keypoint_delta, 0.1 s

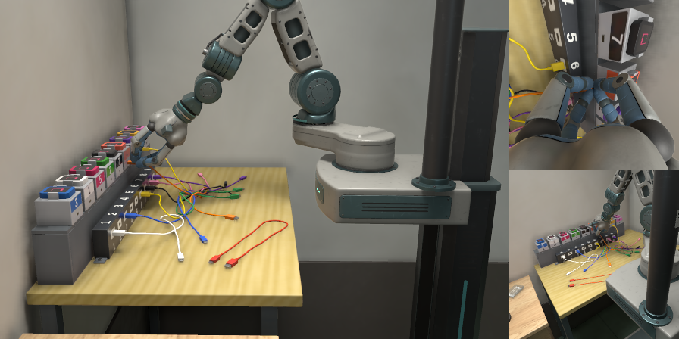R -301 348 1342, -71 71 2, -48 -50 72, 4, tips 0 -14 156, 11 0 156, 0 9 154, -13 0 156. Base. Camera 479, 0 27 96, 100 0 0

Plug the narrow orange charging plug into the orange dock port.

R500500500509510486491491513t500491501i511500502m500513503r490500501 B500500500
